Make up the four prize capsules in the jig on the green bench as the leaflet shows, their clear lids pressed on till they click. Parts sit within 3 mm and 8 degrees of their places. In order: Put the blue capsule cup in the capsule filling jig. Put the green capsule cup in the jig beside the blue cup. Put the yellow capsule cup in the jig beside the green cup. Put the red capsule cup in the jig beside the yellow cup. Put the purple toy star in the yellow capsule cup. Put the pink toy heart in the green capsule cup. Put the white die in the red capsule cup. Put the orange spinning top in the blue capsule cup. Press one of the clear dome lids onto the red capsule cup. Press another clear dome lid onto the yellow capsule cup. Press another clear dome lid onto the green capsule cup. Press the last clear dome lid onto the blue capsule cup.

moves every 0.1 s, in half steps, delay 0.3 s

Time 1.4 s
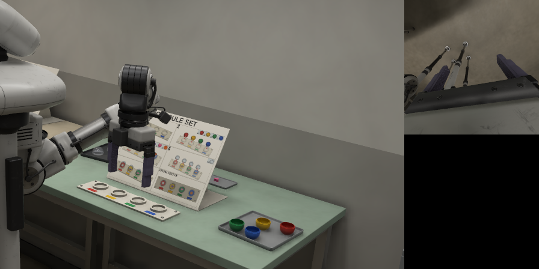C515 R465614564500600500573500432110e460591648

hold
B500499500
B502496501
B504492501
B505488502
B506485502
B508481503
B510477504
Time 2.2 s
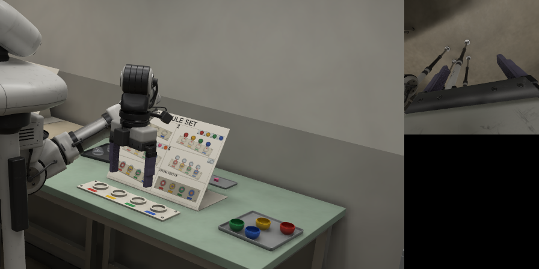C515 R467614564500600500574500432110e463591647

B512474505
B513471505
B514469505
B515466505
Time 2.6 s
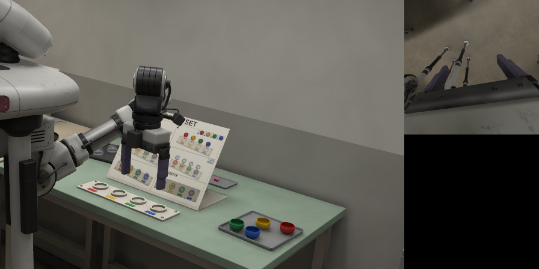C515 R477614562500600500574500433110e472591645

B516463506
B517461506
B518460506
B518459507
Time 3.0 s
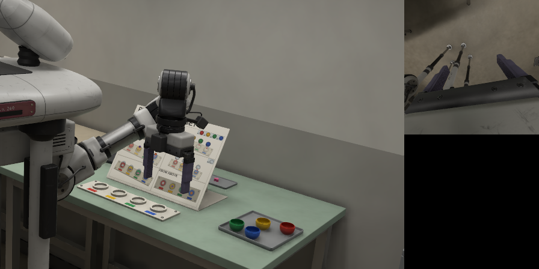C515 R489614559500600500575500434110e482591643

B519457507
B519456507
B519456507
B519456508
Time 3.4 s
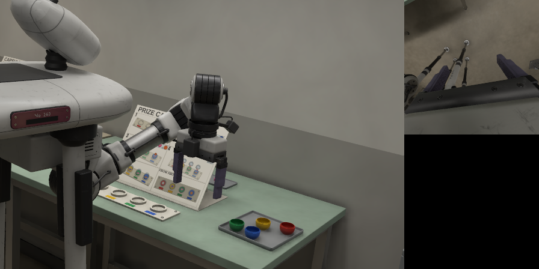C515 R507614556500600500576500436110e498591639

B520456507
B520457507
B519458507
B518459507
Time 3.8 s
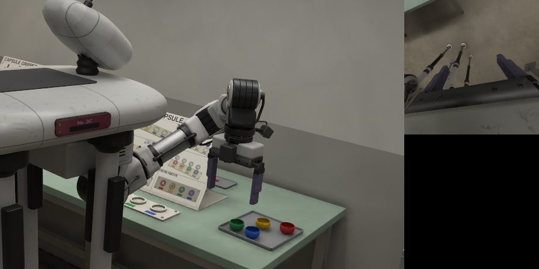C515 R528614553500600500578500437110e516591636

B517461506
B516462506
B515464506
B515467506
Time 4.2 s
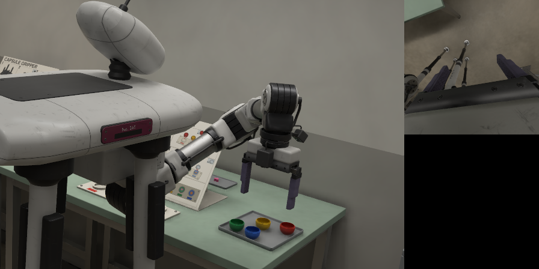C515 R547614550500600500579500439110e534591633

B514470505
B512473504
B510476504
B509480503
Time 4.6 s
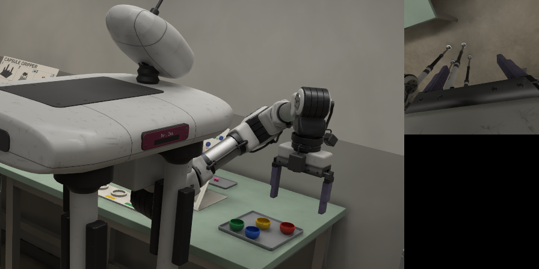C515 R565614548500600500580500441110e552591630

B507483503
B506487502
B504490502
B503494501
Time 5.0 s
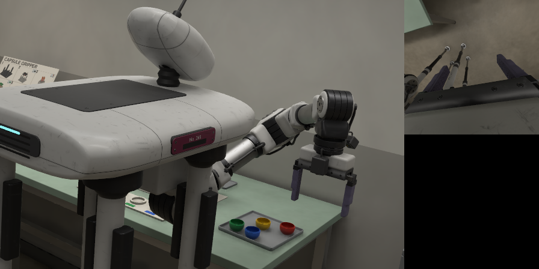C515 R575614547500600500581500441110e560591629

hold
hold
hold
hold
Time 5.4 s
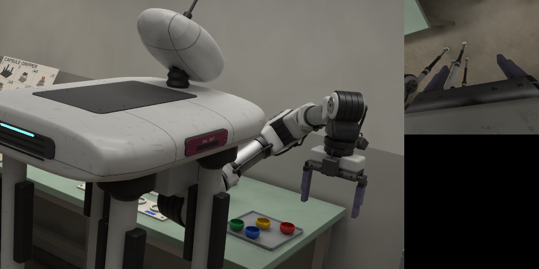C515 R580614547500600500581500442110e564591629

hold
R498508520500498500460
R494516541500496500460
R481526559500494500460
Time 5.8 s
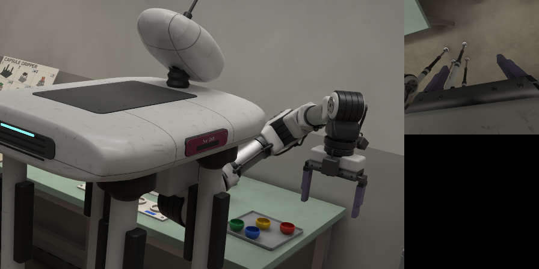C515 R580614547500600500581500442110e564591629

R465534574500492500463e441518573
R451540589500488500500e411516590
R438546599500484500500e386516595
R434548602501482502500e370520590
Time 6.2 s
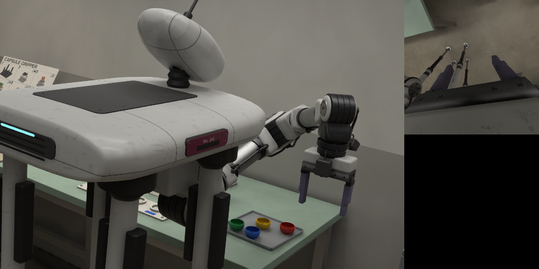C515 R577619557500600500583500445082e560594636

R436548603501480502500e351520579
R438548604500480503500e338528567
R439548606498478501500e324530547
R442548606500478500500e307518522
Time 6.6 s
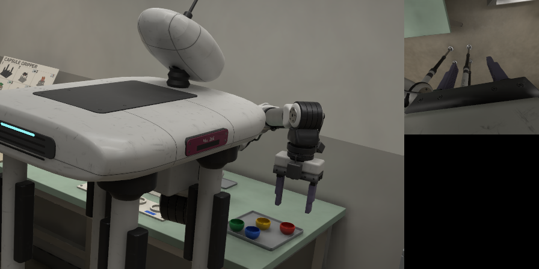C515 R564629578501600500589499455067e536598656

R447550610501478502500e305514498
R452550613501478502500e320518478
R459550615501478502500e341514462
R469550618501480502500e370512456
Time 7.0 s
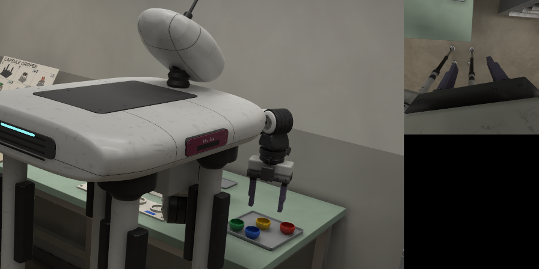C515 R550641604500600499596500473067e487605666

R480548619502480499500e404510457
R496546616502482499500e444516476
R510544611503486500500
R520540592503490500500
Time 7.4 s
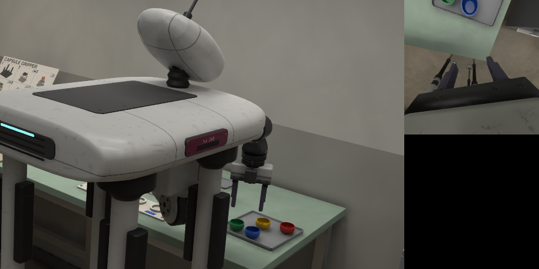C515 R543651626500600499599500486067e463608660

R522532569503492500500
R521524545503494500500
R514518527
R507510512
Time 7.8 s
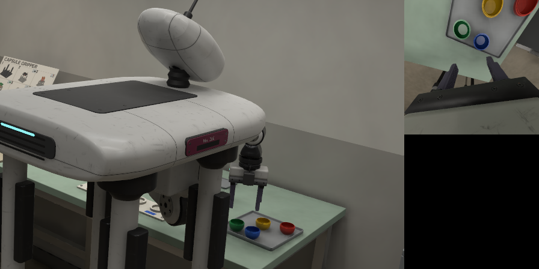C515 R546661649500600499600500496067e456614658

hold
hold
hold
hold
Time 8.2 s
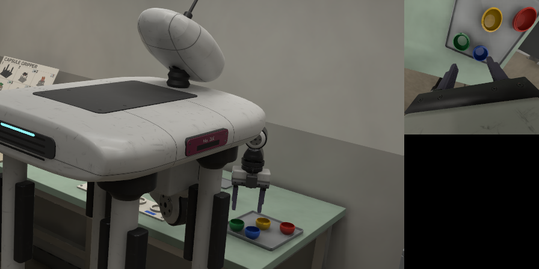C515 R548663653500600500600500498067e458615659

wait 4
R510516497
R519534495
R526550494
R528558493
R519556495
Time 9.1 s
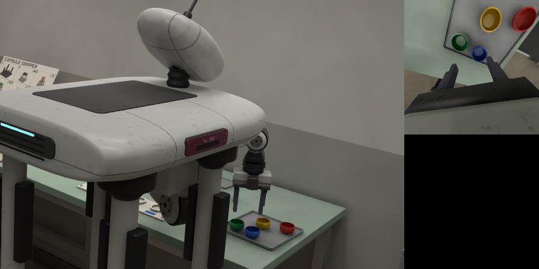C515 R549665652500600500600500498067e459616660

R510546497
R504530499
R500516500
R500508500
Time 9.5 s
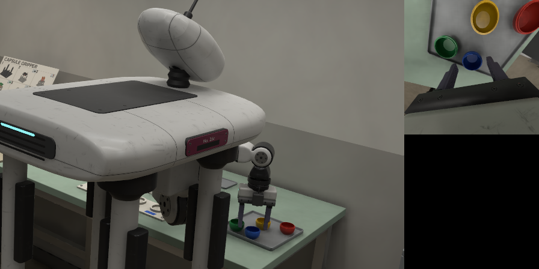C515 R554677651500600500600500498067e464620663

R500502500
hold
R500500500500500500477
R500500500
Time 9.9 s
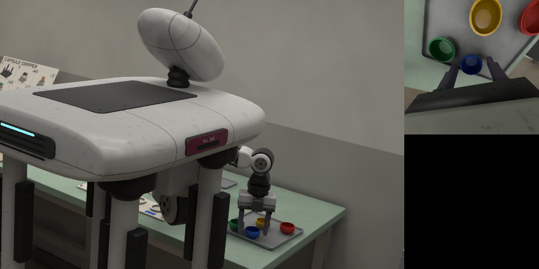C515 R554681651500600500600500498067e464622663

hold
hold
hold
hold
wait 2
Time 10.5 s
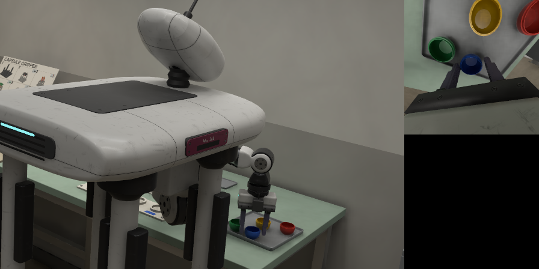C515 R554681651500600500600500498047e464622663

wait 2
R497480503
R491458505
R472442513
R449440523
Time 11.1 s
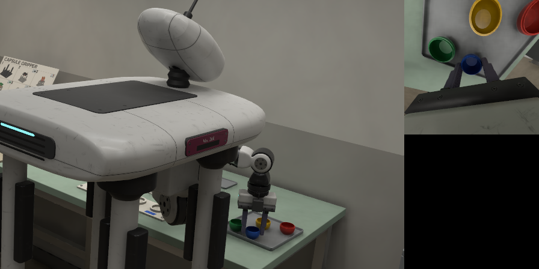C515 R554681651500600500600500498045e464622663

R419452537
R397470550
R386486553
R383496553498500501500
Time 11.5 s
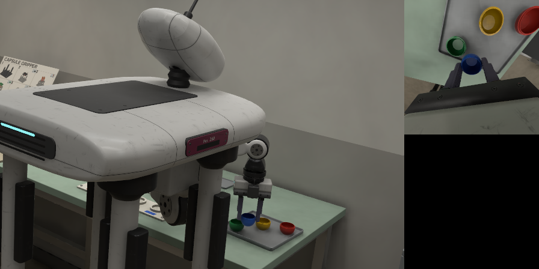C515 R548669654500600500600500498045e458618660

R383500556e422490419
R383500556e432482419
R382500554
R383502553
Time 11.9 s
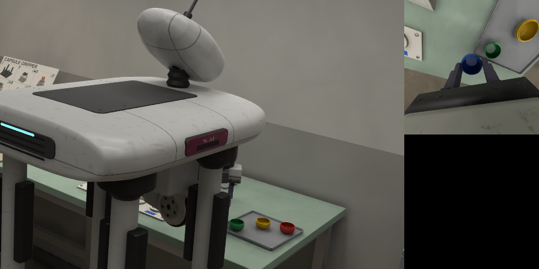C515 R524665665500600500600500498045e437621645

R388508552
R398514549
R418524538
R439530529
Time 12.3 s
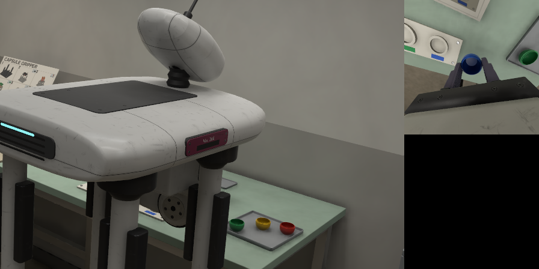C515 R499665677500600500600500498045e424621628

R465532518
R486526508
R497514503
R500504500
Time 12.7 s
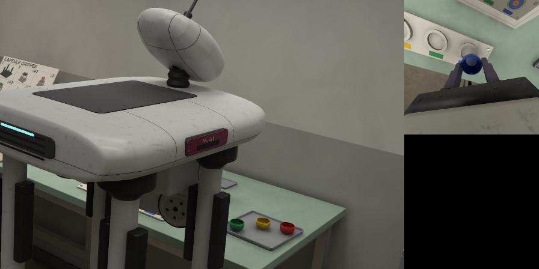C515 R480670686500600500600500497045e419625621

hold
hold
hold
hold
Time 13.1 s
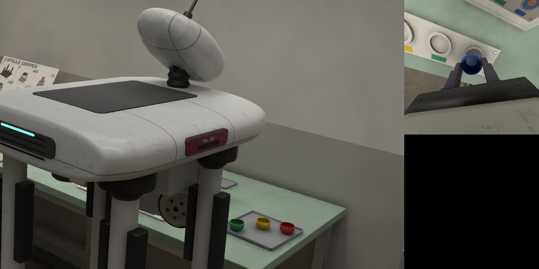C515 R479673687500600500600500498045e418627620

hold
Re500482497
Re501452492
Re504432489
Re508430491
Re511432491
Re515428490
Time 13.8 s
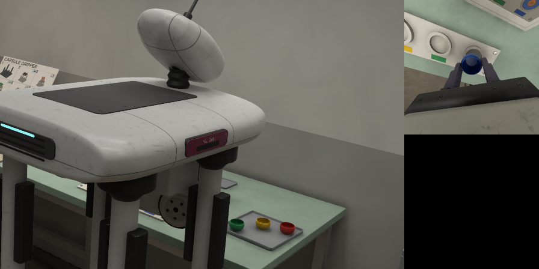C515 R479674687500600500600500498045e419622619

Re519430492
R498498501e515450493
hold
hold
